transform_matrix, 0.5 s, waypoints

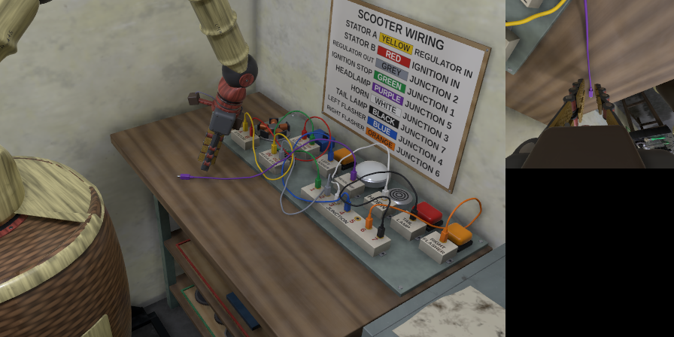R 174 -585 64, 29 16 -94, -66 75 -8, 21. Base. Camera -707 133 806, 58 -59 -56, -71 -71 0
matrix: -0.691 -0.660 0.294 0.174 -0.646 0.747 0.158 -0.585 -0.323 -0.081 -0.943 0.064; gripper: 0.021
base: 0.000 0.000 0.000

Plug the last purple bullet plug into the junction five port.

matrix: -0.719 -0.627 0.300 0.209 -0.615 0.775 0.146 -0.556 -0.323 -0.080 -0.943 0.027
